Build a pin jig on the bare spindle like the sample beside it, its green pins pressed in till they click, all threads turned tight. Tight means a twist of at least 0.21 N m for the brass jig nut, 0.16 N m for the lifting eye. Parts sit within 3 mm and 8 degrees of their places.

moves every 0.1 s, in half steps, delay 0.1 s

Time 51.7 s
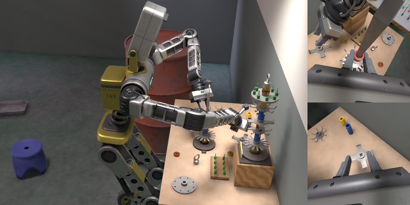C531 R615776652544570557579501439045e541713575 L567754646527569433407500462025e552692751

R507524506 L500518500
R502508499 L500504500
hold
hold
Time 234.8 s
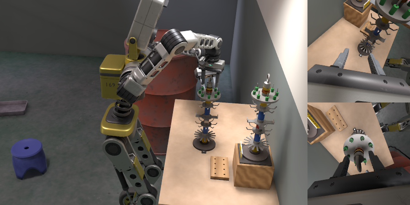C531 R566710648500600500410500543056e518635598 L575739685519568429403500474057e521715779

R500500500500400500500
R500500500500392500500
R500500500500392500500e519524476
R500500500500390500500
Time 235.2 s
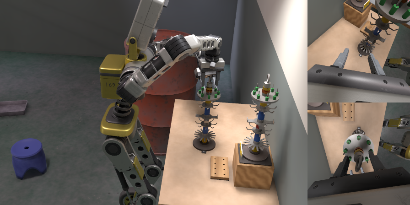C531 R566710648500600500402500478056e523640592 L575739685519568429403500474057e521715779

R500500500500390500500
R500500500500392500500
R500500500500392500500
R500500500500390500500
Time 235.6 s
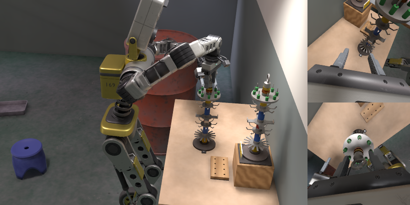C531 R566710648500600500451500413056e527646588 L575739685519568429403500474057e521715779

R500500500500390500500e513524489
R500500500500390500500
R500500500500390500500
R500502500500392500500
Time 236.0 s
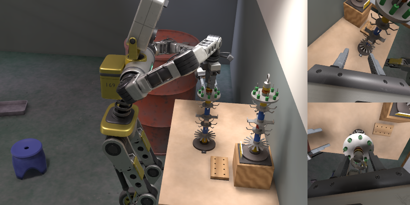C531 R566710648500600500532500405056e531652585 L575739685519568430403500474057e521715779

R500502500500392500500
R500500500500390500500e512520495
R500500500500390500500
R500500500500390500500
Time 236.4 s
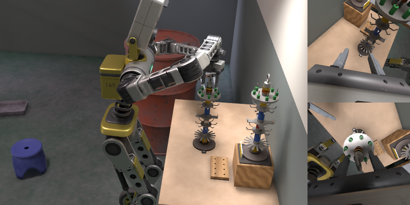C531 R566710648500600500592500460056e534658583 L575739685519568429403500474057e521715779

R500500500500390500500
R500500500500392500500
R500500500500392500500e508518500
R500500500500390500500
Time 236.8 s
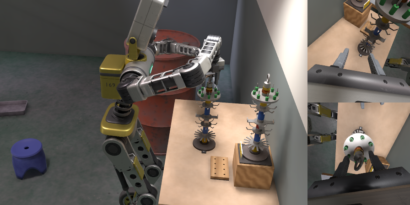C531 R566710648500600500591500541056e537664582 L575739685519568429403500474057e521715779

R499500502500390500500
R500502500498390499500
R500502500500390500500
R500500500500390500500e506514502
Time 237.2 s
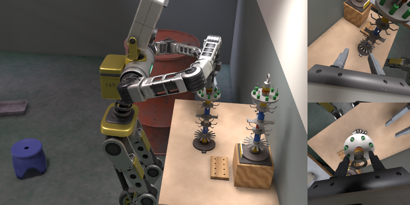C531 R566710648500600500530500595056e539668582 L575739685519568429403500474057e521715779

R500500500500392500500
R500500500500392500500
R500500500500390500500
R500500500498390499500
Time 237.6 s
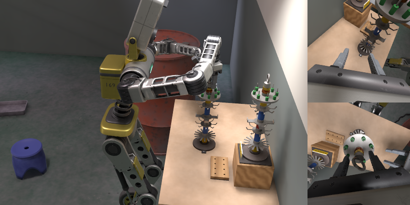C531 R566710648500600501450500586056e540672583 L575739685519568429403500474057e521715779

R500500500498416499500
R500500500500460500500
hold
R500500500
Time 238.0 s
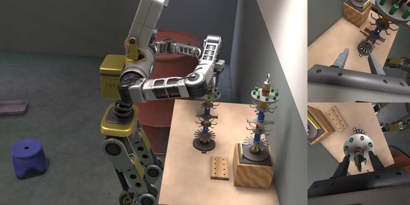C531 R566710648500600500410500543056e541675583 L575739685519568429403500474057e521715779

R500500500500500500460
R500500500500500500460
R500500500500500500460
R500500500500500500474
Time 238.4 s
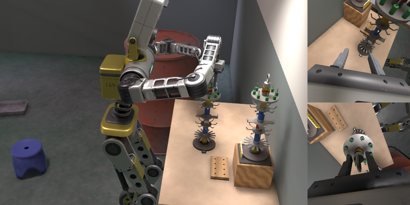C531 R566710648500600500410500543026e541675583 L575739685519568429403500474057e521715779

hold
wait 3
R500500500500548500500e495486496
R500500500500594500500
R500500500500608500500
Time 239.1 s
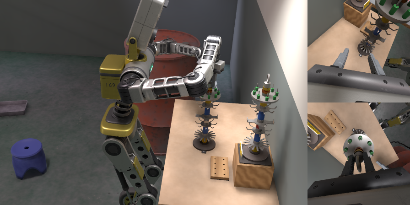C531 R566710648500600500423500564026e541674583 L575739685519568429403500474057e521715779

R500500500500610500500
R500500500500610500500
R501500498500610500500e492480498
R501500498500610500500
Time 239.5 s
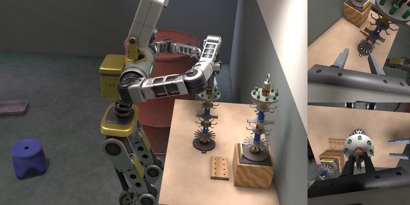C531 R566710648500600500495500600026e540670583 L575739685519568429403500474057e521715779

R501500498500610500500
R501500498500610500500
R501500498500610500500e490476499
R501500498500610500500
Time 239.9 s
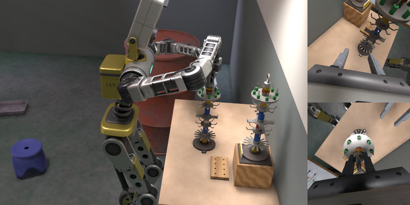C531 R566710648500600500571500570026e538666583 L575739685519568429403500474057e521715779

R501500498500610500500
R501500498500610500500
R499500498500610500500e487474502
R499500498500610500500
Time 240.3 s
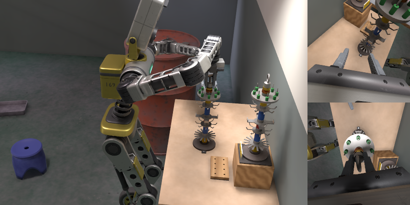C531 R566710648500600500600500494026e536661583 L575739685519568429403500474057e521715779

R499500498500608500500
R499500498500608500500
R499500498500610500500e483470508
R499500498500610500500
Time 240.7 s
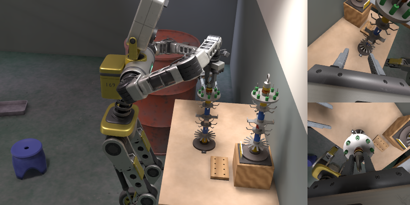C531 R567710648500600500563500422026e533656584 L575739685519568429403500474057e521715779

R499500498500610500500
R499500498500610500500
R498500499500610500500
R498500499500610500500e479468515
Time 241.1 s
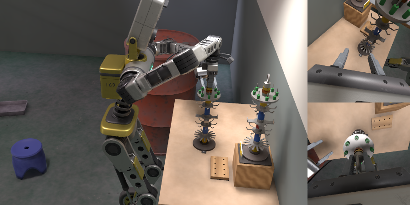C531 R567710648500600500484500401026e530650586 L575739685519568429403500474057e521715779

R498500499500608500500
R498500499500608500500
R498500499500610500500
R498500499500610500500
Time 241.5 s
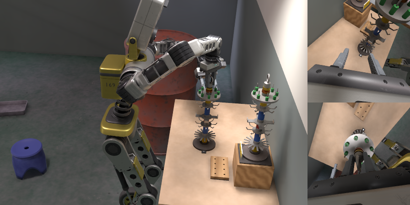C531 R566710648500600500416500446026e526644589 L575739685519568429403500474057e521715779

R498500499500610500500
R498500499500610500500e473470530
R500500500500602500500
R500500500500562500500
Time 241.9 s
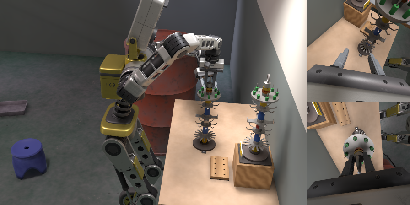C531 R566710648500600500403500526026e521638595 L575739685519568429403500474057e521715779

R500500500500522500500
hold
hold
R500500500500498500530
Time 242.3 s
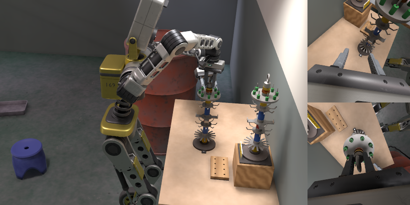C531 R566710648500600500410500543026e519636597 L575739685519568429403500474057e521715779

hold
hold
hold
R500500500500492500500
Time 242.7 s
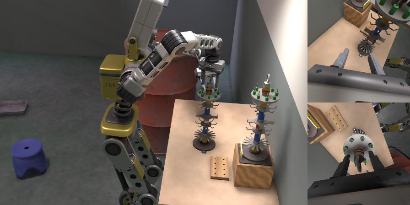C531 R566710648500600500410500543056e519636597 L575739685519568429403500474057e521715779

R500500500500454500500
R500500500500412500500
R500500500500394500500
R500500500500392500500
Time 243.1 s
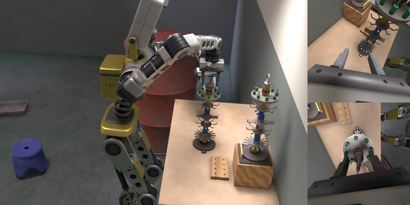C531 R566710648500600500400500499056e521638594 L575739685519568429403500474057e521715779

R500500500500392500500
R500500500500390500500
R500500500500390500500e518524482
R500500500500392500500
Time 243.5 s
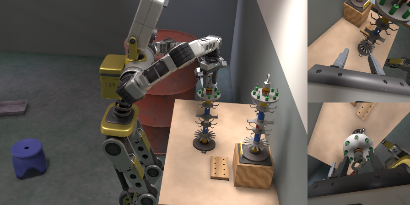C531 R566710648500600500434500425056e526645589 L575739685519568429403500474057e521715779

R500500500500392500500
R500500500500390500500
R500500500500390500500
R500502500500390500500
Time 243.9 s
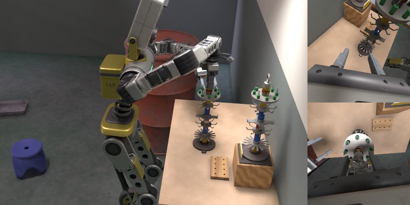C531 R566710648500600500511500401056e530651585 L575739685519568429403500474057e521715779

R500502500500390500500e512522493
R500500500500392500500
R500500500500392500500
R500500500500390500500
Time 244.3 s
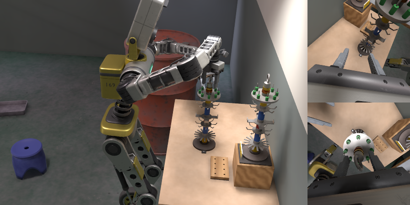C531 R566710648500600500581500442056e534656584 L575739685519568429403500474057e521715779

R500500500500390500500
R500500500500390500500e509518498
R500500500500390500500
R500500500500392500500
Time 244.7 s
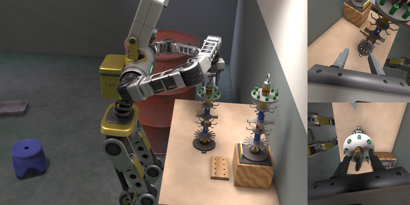C531 R566710648500600500598500522056e536662583 L575739685519568429403500474057e521715779

R500502500500392500500
R500500500500390500500
R500500500500390500500
R500500500498390499500e506514502
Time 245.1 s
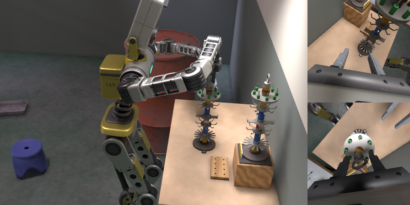C531 R566710648500600500549500587056e538667582 L575739685519568429403500474057e521715779

R500500500498390499500
R499500502500390500500
R500500500500392500500
R500500500500392500500
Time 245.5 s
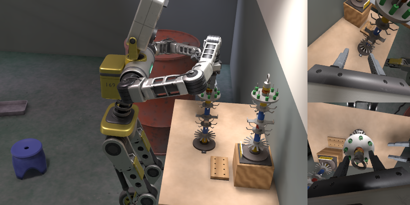C531 R566710648500600500468500595056e540671583 L575739685519568429403500474057e521715779

R500500500500390500500e504510501
R500500500500398500500
R500500500500436500500
hold
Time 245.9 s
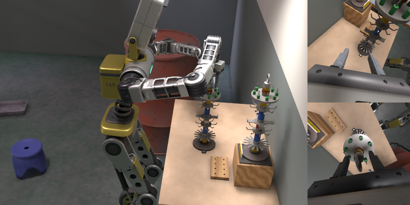C531 R566710648500600500411500546056e541674583 L575739685519568429403500474057e521715779

hold
R500500500500500500460
R500500500500500500460
R500500500500500500460
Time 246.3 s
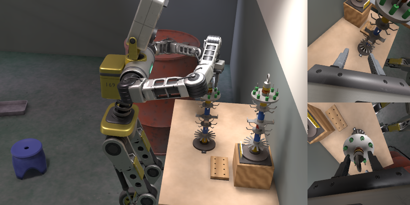C531 R566710648500600500409500542035e541674583 L575739685519568429403500474057e521715779

R500500500500500500474
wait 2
R500500500500548500500
R500500500500594500500
R500500500500608500500
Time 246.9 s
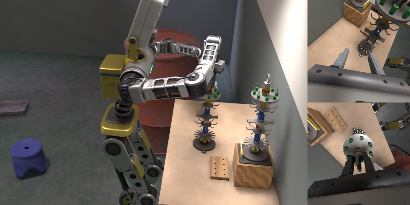C531 R566710648500600500417500555026e541674583 L575739685519568429403500474057e521715779

R500500500500610500500
R500500500500610500500e490476497
R501500498500610500500
R501500498500610500500
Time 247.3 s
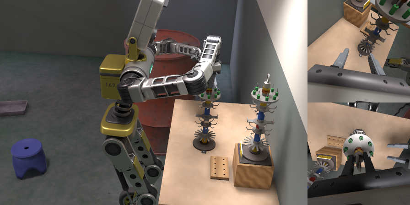C531 R566710648500600500485500599026e540670583 L575739685519568429403500474057e521715779

R501500498500610500500
R501500498500610500500
R501500498500610500500
R501500498500610500500e489476501
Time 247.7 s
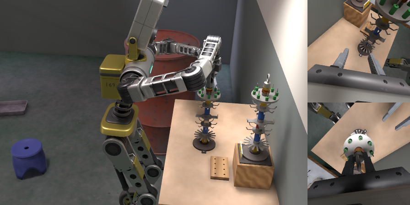C531 R566710648500600500563500578026e538666583 L575739685519568429403500474057e521715779

R501500498500610500500
R501500498500610500500
R499500498500610500500
R499500498500610500500e487474501
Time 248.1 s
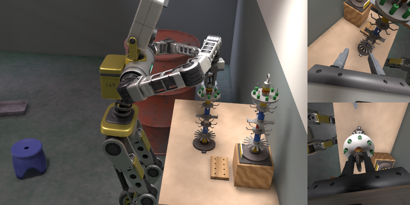C531 R566710648500600500600500505026e536662583 L575739685519568429403500474057e521715779

R499500498500608500500
R499500498500608500500
R499500498500610500500
R499500498500610500500e483472508
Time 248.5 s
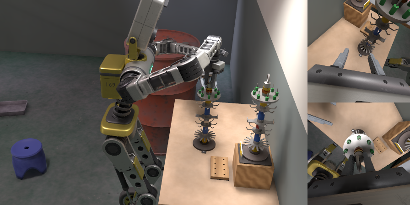C531 R566710648500600500571500429026e534656584 L575739685519568429403500474057e521715779

R499500498500610500500
R499500498500610500500
R498500499500610500500
R498500499500610500500e480468513
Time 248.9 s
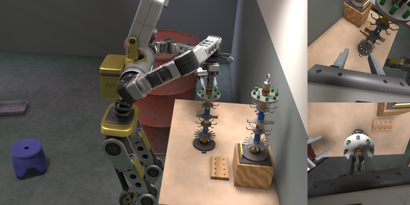C531 R567710648500600500494500400026e530651586 L575739685519568429403500474057e521715779

R498500499500608500500
R498500499500608500500
R498500499500610500500
R498500499500610500500
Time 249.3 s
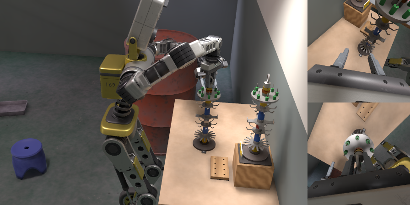C531 R566710648500600500422500437026e526644589 L575739685519568429403500474057e521715779

R498500499500610500500
R498500499500610500500e473470530
R500500500500602500500
R500500500500562500500
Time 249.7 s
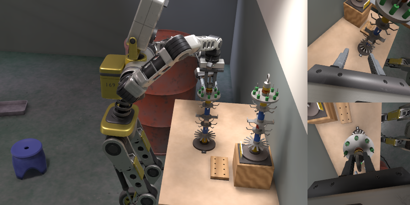C531 R566710648500600500401500516026e521638594 L575739685519568430403500474057e521715779

R500500500500522500500
hold
hold
R500500500500498500530
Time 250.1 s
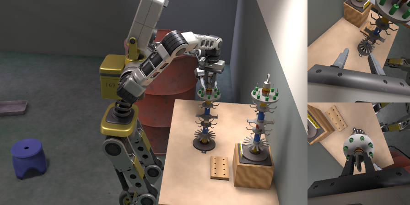C531 R566710648500600500410500543026e519636597 L575739685519568429403500474057e521715779

hold
hold
hold
R500500500500492500500
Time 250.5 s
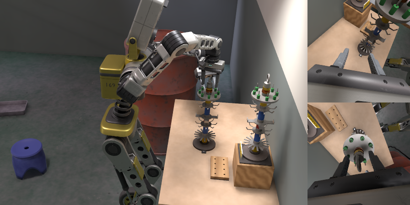C531 R566710648500600500410500543056e519636597 L575739685519568429403500474057e521715779

R500500500500454500500
R500500500500412500500
R500500500500394500500
R500500500500392500500
